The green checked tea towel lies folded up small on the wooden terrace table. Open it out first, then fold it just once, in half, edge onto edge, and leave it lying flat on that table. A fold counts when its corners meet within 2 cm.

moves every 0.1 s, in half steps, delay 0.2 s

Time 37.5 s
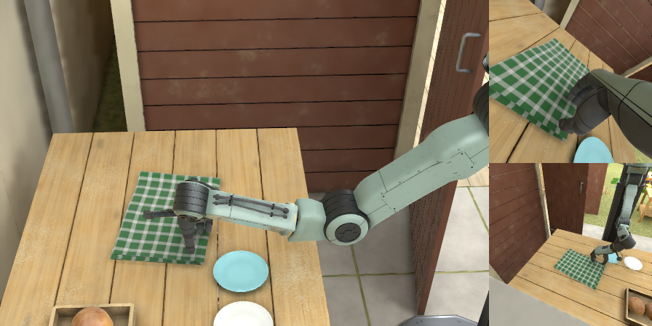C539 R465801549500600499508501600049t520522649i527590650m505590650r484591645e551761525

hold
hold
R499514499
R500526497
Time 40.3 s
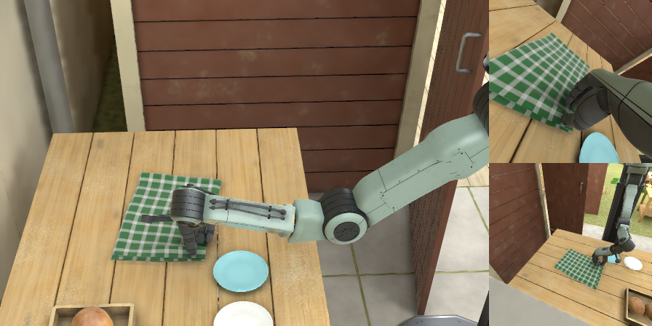C539 R465804548500600499511501599021t519535649i528575650m505574650r484574646e550761525

Rt500508499i500493499m500494499r500495500
Rt500507499i500494500m500495500r500495500
Rt500506499m500496500r500495500
Rt501506500i499495500m500495500r500495500
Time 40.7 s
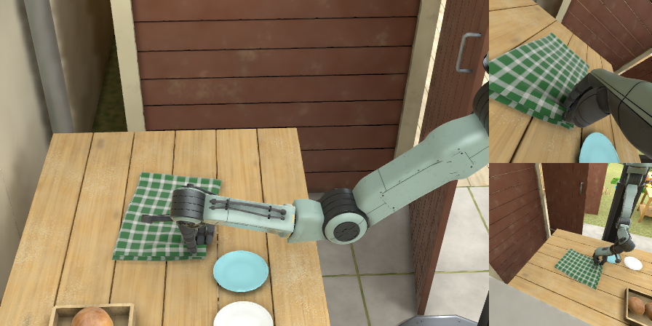C539 R465804548500600499511501599007t519541649i528568650m505568650r484568646e550761525

Rt501506500i499493499m500495500r500494500
Rt500502500i500493499m500494500r500495500
Rt501507498i500495499m500498499
Rt501512497i500493498m500497498
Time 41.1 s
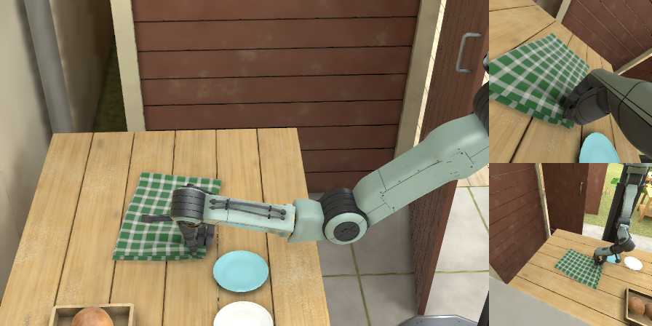C539 R465804548500600499511501599001t519543650i527564651m505563651r484561646e550761525

Rt501515496i499493498m500496498
hold
hold
Ri500493498
